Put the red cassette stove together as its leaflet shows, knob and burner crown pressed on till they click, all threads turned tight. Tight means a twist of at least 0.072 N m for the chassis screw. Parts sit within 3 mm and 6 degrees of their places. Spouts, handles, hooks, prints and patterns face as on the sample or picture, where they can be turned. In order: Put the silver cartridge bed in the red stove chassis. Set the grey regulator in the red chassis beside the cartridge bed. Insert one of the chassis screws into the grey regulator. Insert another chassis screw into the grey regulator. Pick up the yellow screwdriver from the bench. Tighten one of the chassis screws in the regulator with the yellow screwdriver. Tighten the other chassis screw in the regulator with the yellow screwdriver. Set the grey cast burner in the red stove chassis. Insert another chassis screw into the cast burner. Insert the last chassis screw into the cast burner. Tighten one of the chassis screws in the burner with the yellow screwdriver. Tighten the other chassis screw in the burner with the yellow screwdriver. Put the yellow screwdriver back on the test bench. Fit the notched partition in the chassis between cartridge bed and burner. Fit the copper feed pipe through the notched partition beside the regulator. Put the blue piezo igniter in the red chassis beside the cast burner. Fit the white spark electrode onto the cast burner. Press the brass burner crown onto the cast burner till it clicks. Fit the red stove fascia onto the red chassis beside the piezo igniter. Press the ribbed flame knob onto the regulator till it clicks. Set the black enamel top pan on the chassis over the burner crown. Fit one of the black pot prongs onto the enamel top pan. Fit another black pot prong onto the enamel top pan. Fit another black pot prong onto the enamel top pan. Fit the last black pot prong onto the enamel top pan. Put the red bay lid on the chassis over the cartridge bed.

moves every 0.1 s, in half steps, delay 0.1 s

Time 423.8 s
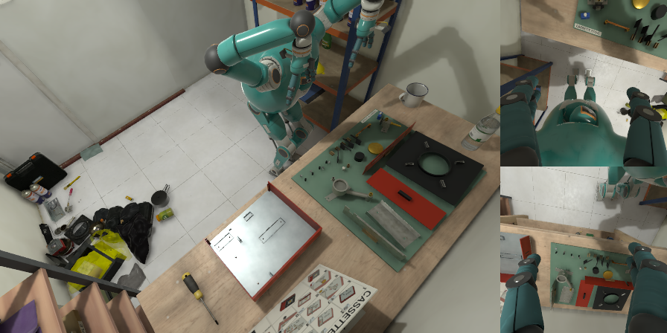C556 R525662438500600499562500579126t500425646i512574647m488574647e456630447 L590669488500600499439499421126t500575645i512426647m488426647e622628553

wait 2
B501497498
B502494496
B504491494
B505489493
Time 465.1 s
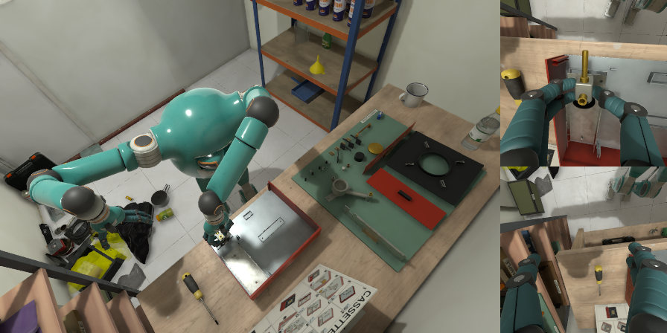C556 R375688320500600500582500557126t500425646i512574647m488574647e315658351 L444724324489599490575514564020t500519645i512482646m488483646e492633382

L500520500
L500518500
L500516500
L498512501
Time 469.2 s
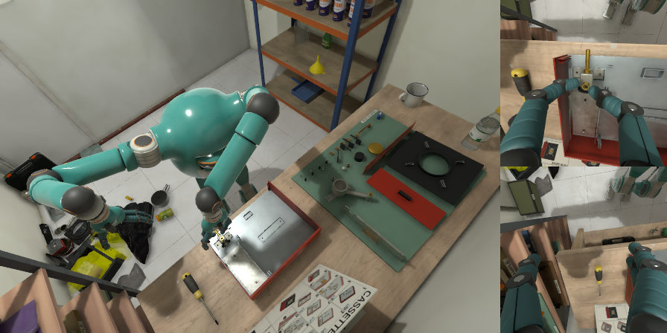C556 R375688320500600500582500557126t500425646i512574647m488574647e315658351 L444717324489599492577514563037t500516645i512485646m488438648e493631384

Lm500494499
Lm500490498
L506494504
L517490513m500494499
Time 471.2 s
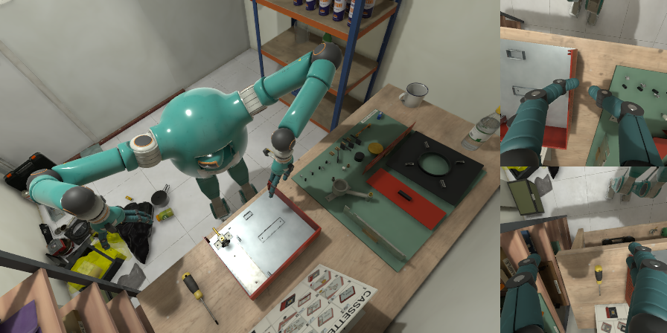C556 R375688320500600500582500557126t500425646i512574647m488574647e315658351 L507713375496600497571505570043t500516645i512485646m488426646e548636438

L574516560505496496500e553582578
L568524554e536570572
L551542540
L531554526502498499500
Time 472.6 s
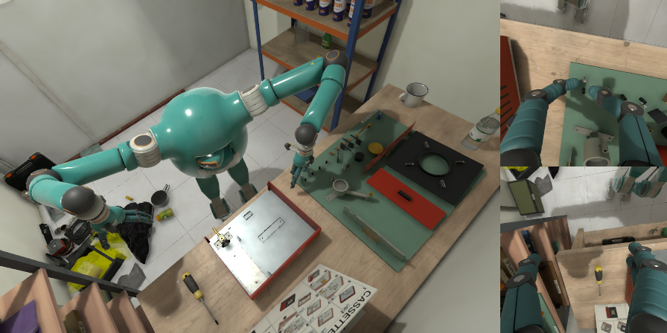C556 R375688320500600500582500557126t500425646i512574647m488574647e315657351 L524728389498600499569502572043t500516645i512485646m488426646e558653454

L502528499
L500532500
L501528502
L501520502
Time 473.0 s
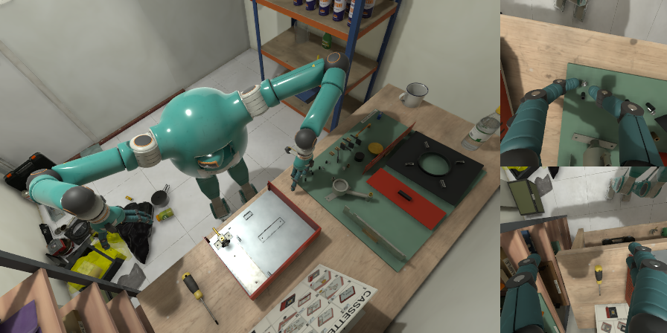C556 R375688320500600500582500557126t500425646i512574647m488574647e315657351 L524735388499600499569501572043t500516645i512485646m488426646e558654452

L500514500
L500510500
hold
hold
hold
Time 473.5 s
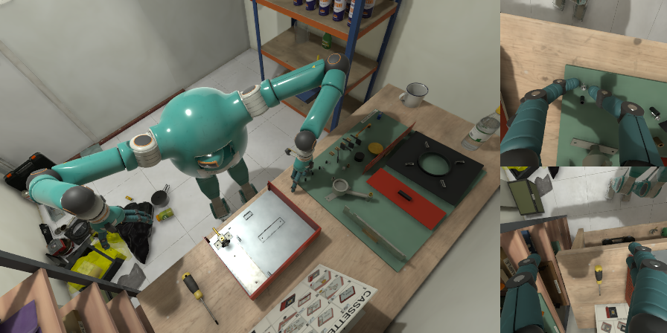C556 R375688320500600500582500557126t500425646i512574647m488574647e315657351 L524736389499600499569501572043t500516645i512486646m488426646e558655452

hold
Li500501500
hold
hold
L500502500
L500498500
L500494500i500499500
L500492500i500499500
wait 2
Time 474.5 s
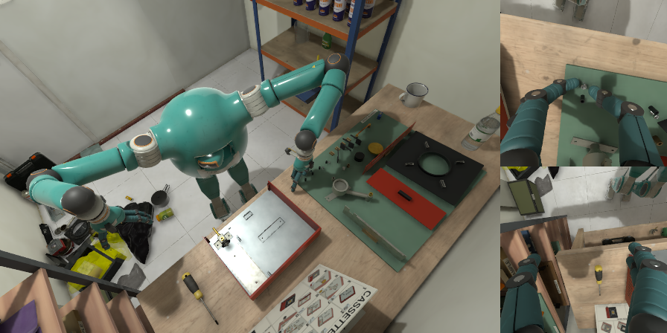C556 R375688320500600500582500557126t500425646i512574647m488574647e315657351 L524735389499600499569501572043t500516645i512485646m488426646e558655452

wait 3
Lt500498500i500501500
hold
hold
Lt500498500i500501500
Li500501500
Li500501500
Lt500498500i500501500
Li500501500
Li500501500
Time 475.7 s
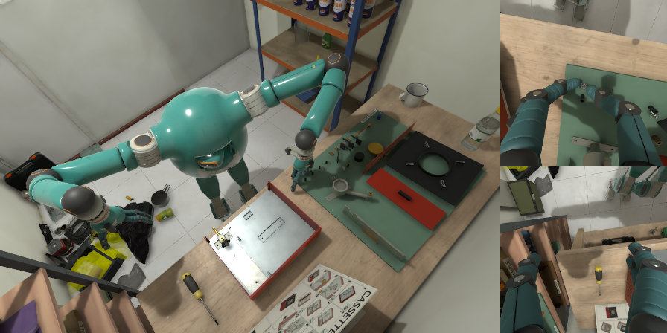C556 R375688320500600500582500557126t500425646i512574647m488574647e315657351 L524735389499600499569501572038t500512645i512487646m488426646e558655452

Lt500498500i500501500
Li500501500
Lt500498500i500501500
hold
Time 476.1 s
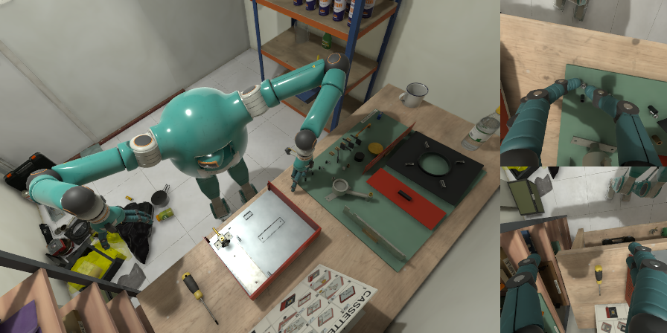C556 R375688320500600500582500557126t500425646i512574647m488574647e315657351 L524735389499600499569501572036t500510645i512488646m488426646e558655452

Li500501500
Lt500499500
Lt500498500
hold
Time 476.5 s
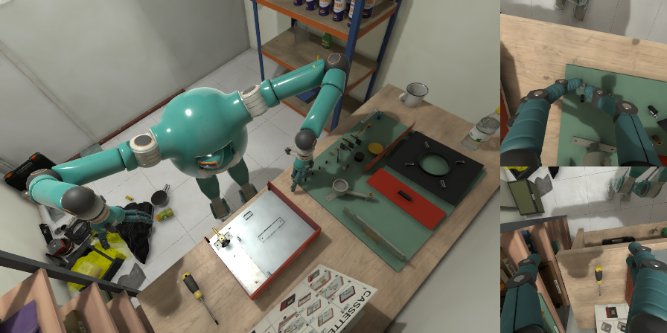C556 R375688320500600500582500557126t500425646i512574647m488574647e315657351 L524735389499600499569501572035t500509645i512488647m488426646e558655452

L500498500
L500494500
L500488500t500501500
L500480500
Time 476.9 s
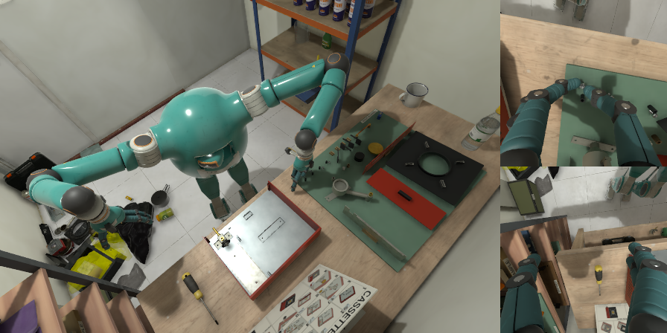C556 R375688320500600500582500557126t500425646i512574647m488574647e315657351 L524734389499600499569501572034t500508645i512488647m488426646e558654453

L500474500t500502501
L502472499t500502501
L500476500
L499486498t500499499i500502500
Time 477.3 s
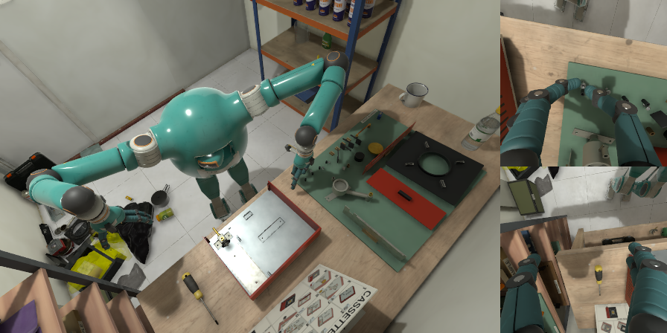C556 R375688320500600500582500557126t500425646i512574647m488574647e315657351 L524729389499600499569502572037t500511646i512488647m488426646e558654454

hold
hold
L500498500t500498500i500502500
L500494500
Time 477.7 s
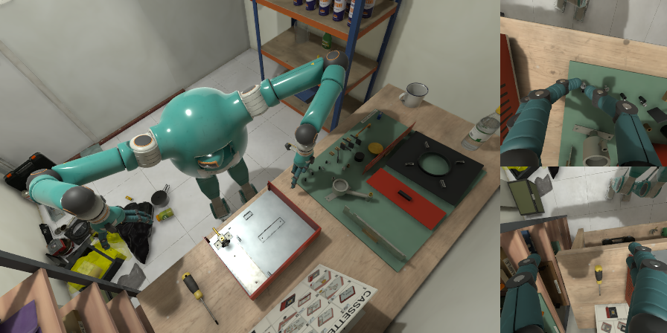C556 R375688320500600500582500557126t500425646i512574647m488574647e315657351 L524728388499600499569501572035t500510645i512489647m488426646e558654454

L500488500i500503499
L500480500
L500468500
L500458500t500499499
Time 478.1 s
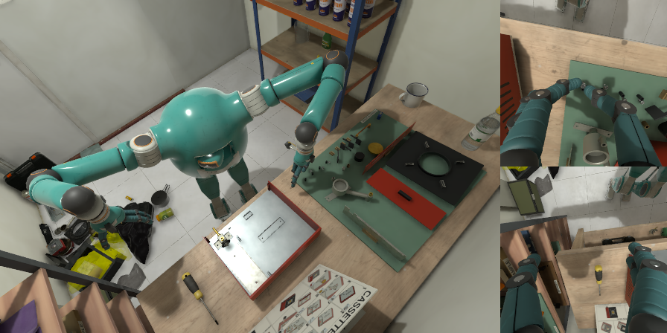C556 R375688320500600500582500557126t500425646i512574647m488574647e315657351 L524724388499600499569501572035t500509646i512489647m488426646e558653455

L494466496500502500500
L486478488502506499500
L468480473502514499500
L449476460500522500500
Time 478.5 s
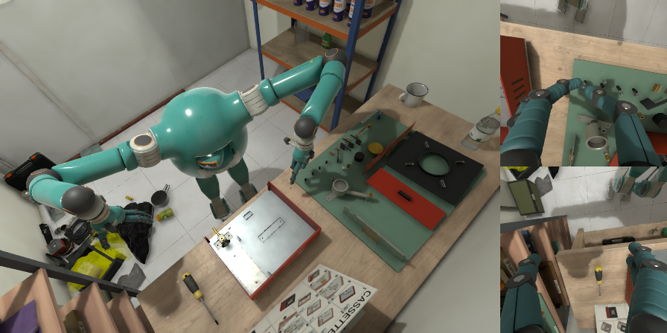C556 R375688320500600500582500557126t500425646i512574647m488574647e315657351 L522717387499600500571501570035t500510646i512490647m488426646e557650451

L435476448500528500500
L426480442500532500500
L423484439498534501500e464460409
L423486439498534501500e456462411
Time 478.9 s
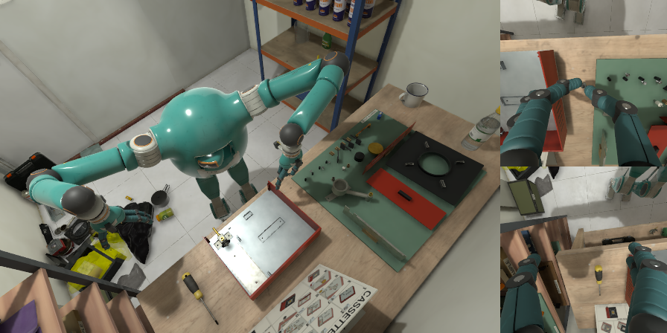C556 R375688320500600500582500557126t500425646i512574647m488574647e315658351 L507712375499600500585501553035t500510646i512490647m488426646e551641432

L423488439501534502500
L423492439501532502500
L423498439498532501500
L424500441498534501500
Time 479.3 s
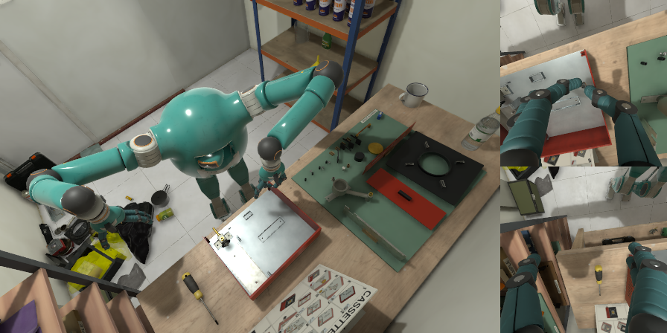C556 R375688320500600500582500557126t500425646i512574647m488574647e315658351 L490710361499600501596501529035t500510646i512490647m488426646e540637412

L424504441500534500500
L423506439498532501500e436502426
L423510439498532501500e433506431
L424512441498534501500
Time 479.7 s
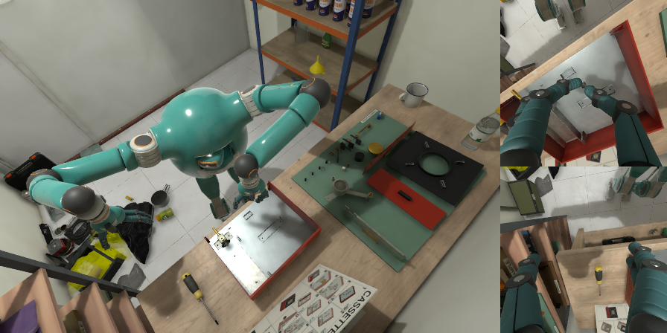C556 R375688320500600500582500557126t500425646i512574647m488574647e315658351 L473711348499600501600501504035t500510646i512490647m488426646e526638395

L424516441498534501500
L426520440498532501500
L429528443500530500500
L438538451498526501500
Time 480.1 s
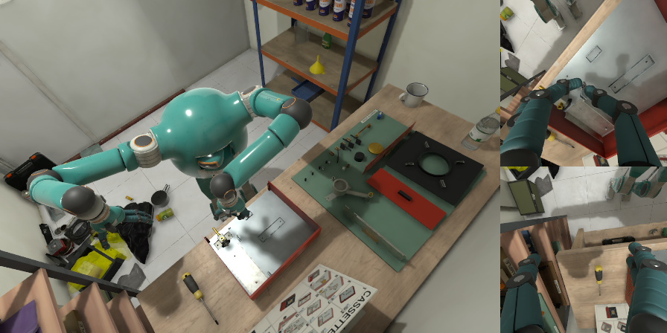C556 R375688320500600500582500557126t500425646i512574647m488574647e315658351 L456715335500600501598501479035t500510646i512490647m488426646e510644381

L455552466498520501500
L474558479498512501500
L491550490
L497536499
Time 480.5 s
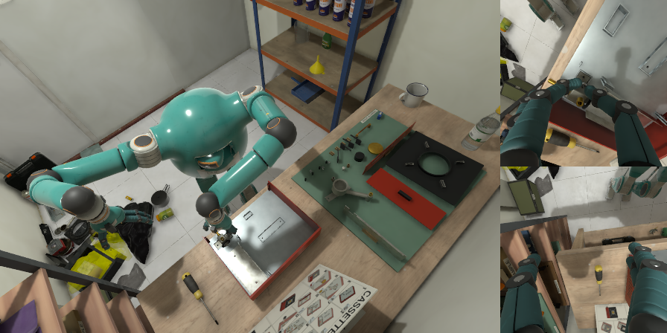C556 R375688320500600500582500557126t500425646i512574647m488574647e315658351 L448726328500600501594501467035t500510646i512490647m488426646e503652375

L500518500
L500506500
hold
hold
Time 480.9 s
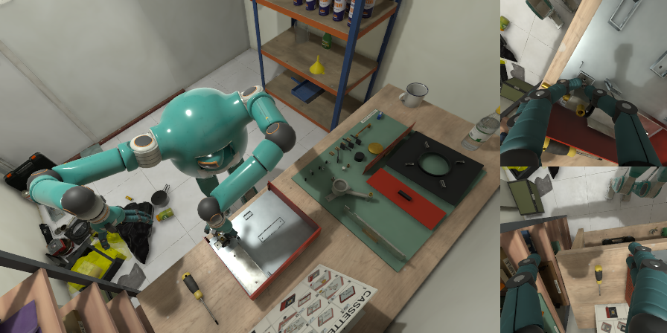C556 R375688320500600500582500557126t500425646i512574647m488574647e315658351 L447730328499600500594501467035t500510646i512490647m488426646e503653374

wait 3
L502504499
L504508499503500501500
L504510499
L502508499
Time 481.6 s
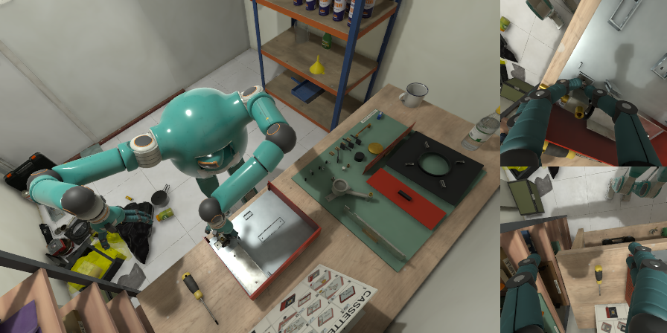C556 R375688320500600500582500557126t500425646i512574647m488574647e315658351 L448731328499600501594502467035t500510646i512490647m488426646e504654374

hold
L500502500
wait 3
L498498501
L499498503498500501500
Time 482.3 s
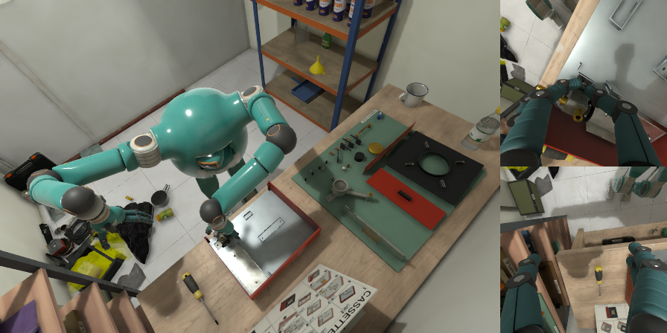C556 R375688320500600500582500557126t500425646i512574647m488574647e315658351 L448732328499600501594502467035t500510646i512490647m488426646e504654374

hold
L500502500
hold
hold
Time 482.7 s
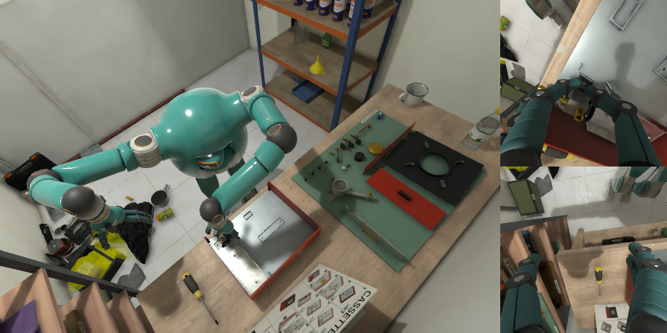C556 R375688320500600500582500557126t500425646i512574647m488574647e315658351 L448732328499600500594502467035t500510646i512490647m488426646e504654374

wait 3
L500502500
L499504498
L499506498
L500506500
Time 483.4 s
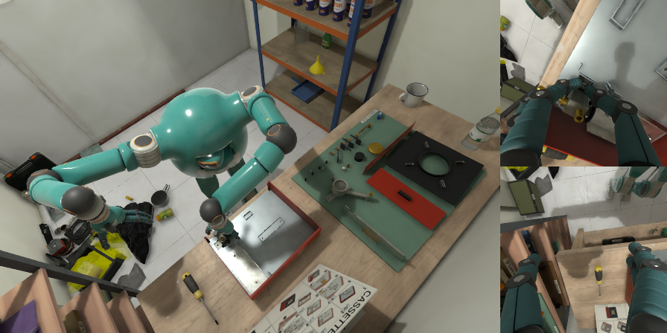C556 R375688320500600500582500557126t500425646i512574647m488574647e315658351 L448732328499600500594502467035t500510646i512490647m488426646e504654374

hold
Li500501500
Li500502499
Lt500499500
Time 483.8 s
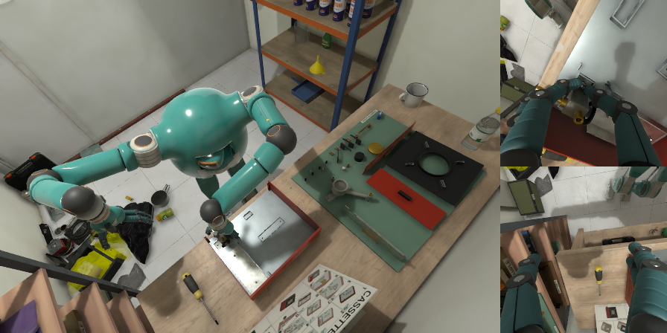C556 R375688320500600500582500557126t500425646i512574647m488574647e315658351 L448733328499600500594501467035t500509645i512489647m488426646e504655374

Li500503499
hold
L500502500
hold
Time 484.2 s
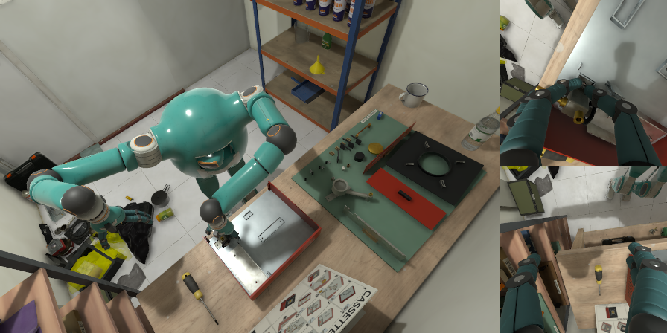C556 R375688320500600500582500557126t500425646i512574647m488574647e315658351 L448733328499600500594501467035t500509646i512490647m488426646e504655374

Lt500501500i500499500
hold
Li500499500
Lt500501500i500499500
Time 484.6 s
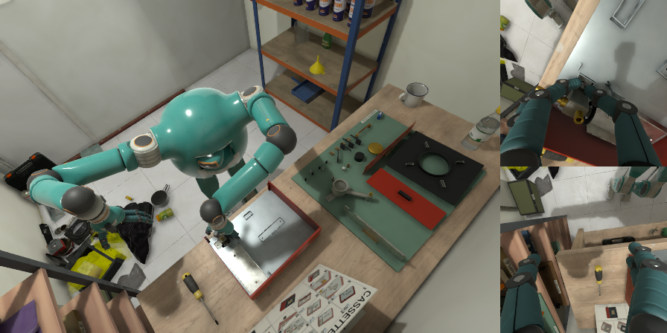C556 R375688320500600500582500557126t500425646i512574647m488574647e315658351 L448733328499600500594501467035t500510646i512489647m488426646e504655374

Lt500502500
Li500499500
hold
Lt500502500
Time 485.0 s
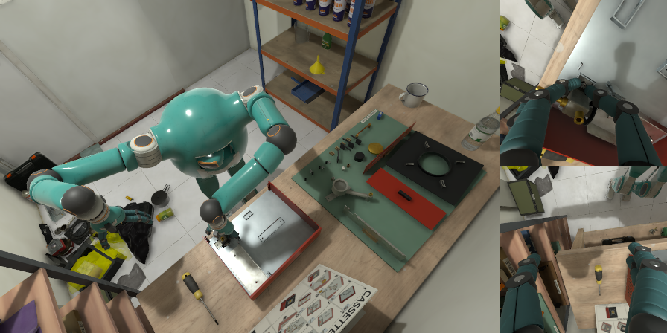C556 R375688320500600500582500557126t500425646i512574647m488574647e315658351 L448733328499600500594501467036t500511645i512488647m488426646e504655374

hold
Li500498500
Lt500502500
hold
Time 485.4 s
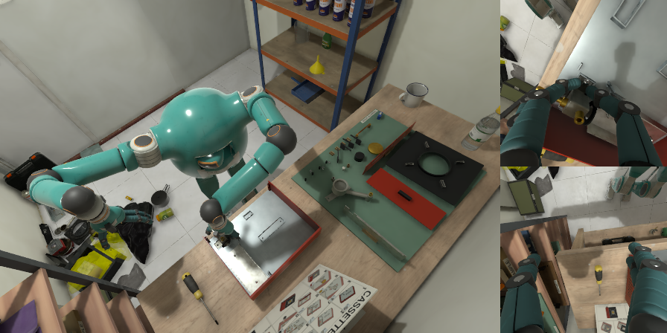C556 R375688320500600500582500557126t500425646i512574647m488574647e315658351 L448733328499600500594502467039t500513645i512487647m488426646e504655374

Lt500502500i500498500
L500500500t500506501i500497501
L500496500t500509501
L500488500t500511502
L502472499t500509502i500501500
L502456499t500504502
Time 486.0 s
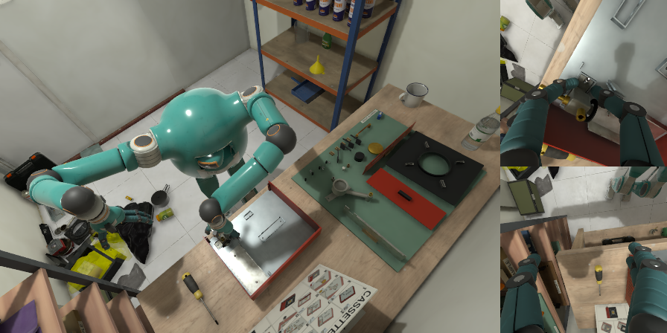C556 R375688320500600500582500557126t500425646i512574647m488574647e315658351 L448730328499600500594501467050t500523646i512485647m488426646e504653374

L500454500t500496500
L498462501t500493499
L498478501t500493498
L500492500t500496499
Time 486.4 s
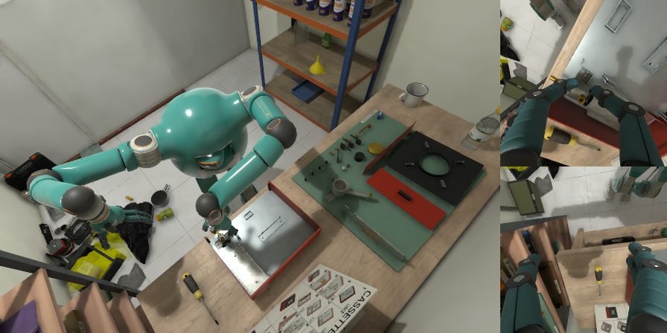C556 R375688320500600500582500557126t500425646i512574647m488574647e315658351 L448722328499600500594501467045t500518646i512486647m488426646e504650376

Li500500499
hold
hold
L502508508503500501500i500499500
L506518517
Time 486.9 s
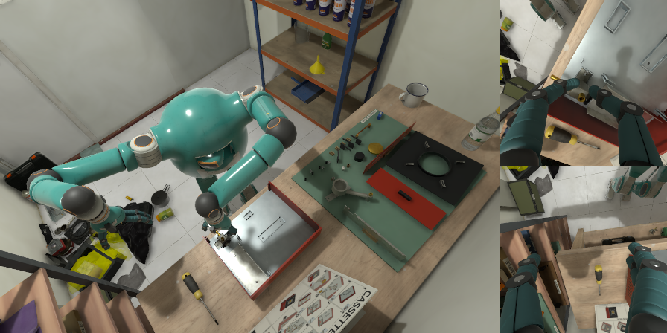C556 R375688320500600500582500557126t500425646i512574647m488574647e315658351 L448722329498600501594502467043t500516646i512486646m488426646e505650376

L506524525505500503500
L507526529506500504500
L505532522
L504534511503500501500
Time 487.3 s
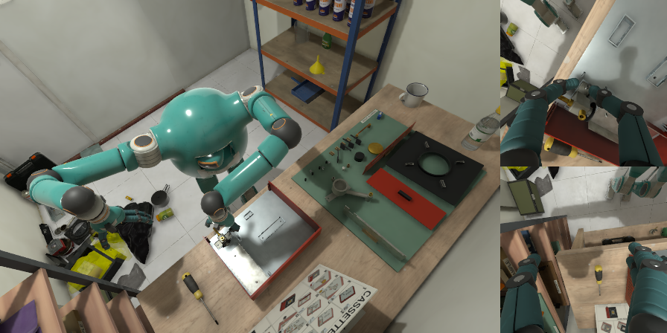C556 R375688320500600500582500557126t500425646i512574647m488574647e315658351 L449728334496600504594505467043t500516646i512486646m488426646e509652376

L502532506
L499526503
L500516500
L500510500e496498499
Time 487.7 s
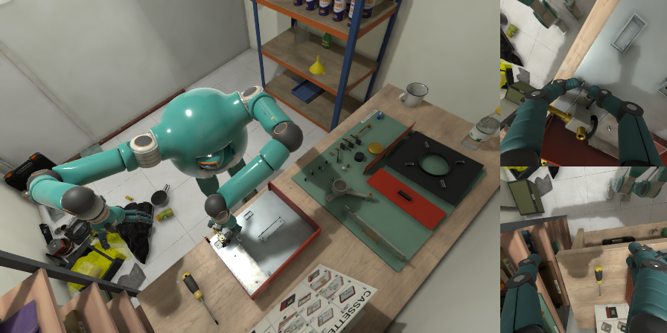C556 R375688320500600500582500557126t500425646i512574647m488574647e315658351 L449734335496600505594506467043t500516646i512486646m488426646e509655375

hold
hold
Lt500499500
hold
hold
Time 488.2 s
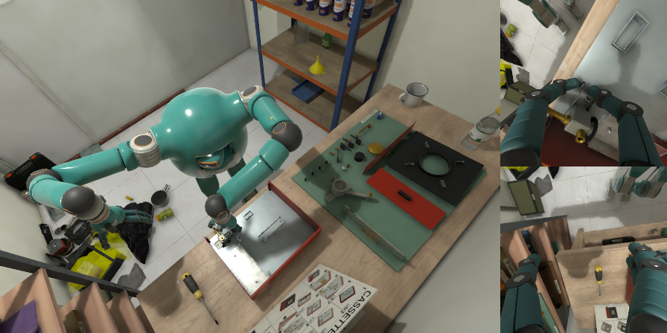C556 R375688320500600500582500557126t500425646i512574647m488574647e315658351 L449734335496600505594505467043t500515646i512486646m488426646e508654375

hold
L499500498
L497500499
L497500497t500501500
L497498497t500502500
L497496497
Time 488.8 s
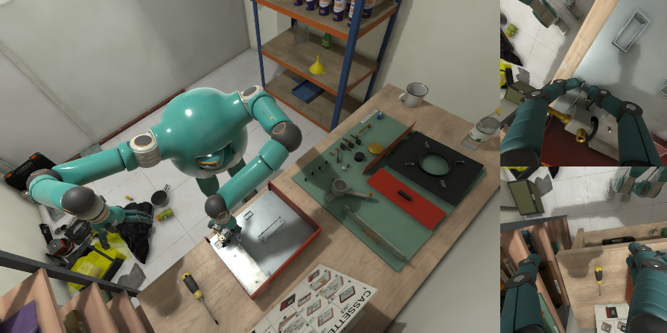C556 R375688320500600500582500557126t500425646i512574647m488574647e315658351 L449734334496600505594505467043t500515645i512486646m488426646e508654375

L497496499t500501500
L497496499t500499500
L497496499
hold
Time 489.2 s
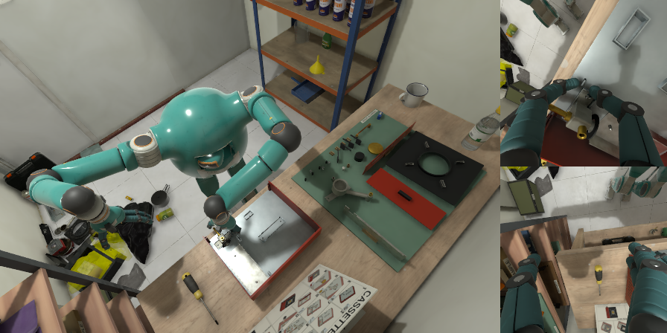C556 R375688320500600500582500557126t500425646i512574647m488574647e315658351 L448733334496600505594506467043t500516646i512486646m488426646e507654375

hold
L499500498
hold
hold
hold
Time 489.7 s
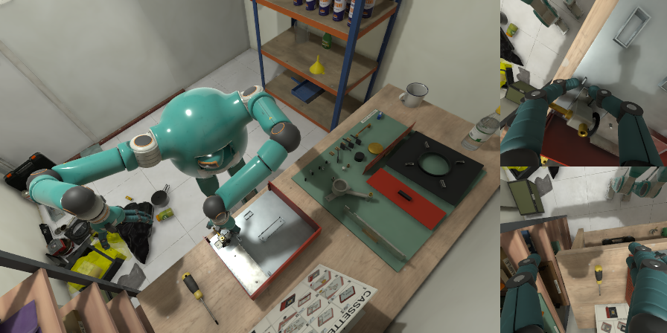C556 R375688320500600500582500557126t500425646i512574647m488574647e315658351 L448733333496600505594506467043t500516645i512486646m488426646e507654375

L501502502
hold
L503504501
L503504501
L501504502
